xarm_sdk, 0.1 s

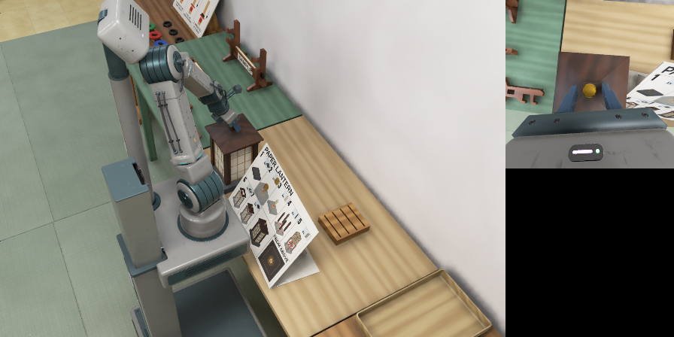R 325 324 275, 43 9 -90, 20 -98 -1, 46. Base. Camera -248 -878 1498, 32 59 -74, 89 -46 2
arm.set_servo_cartesian([324.8, 323.9, 274.6, -179.5, -26.3, 11.1])
arm.set_gripper_position(355)
base.move(0.0, 0.0, 0.0)

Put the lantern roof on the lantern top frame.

arm.set_servo_cartesian([324.8, 323.7, 274.8, -179.5, -26.3, 11.1])
arm.set_gripper_position(354)
base.move(0.1, 0.1, 0.0)
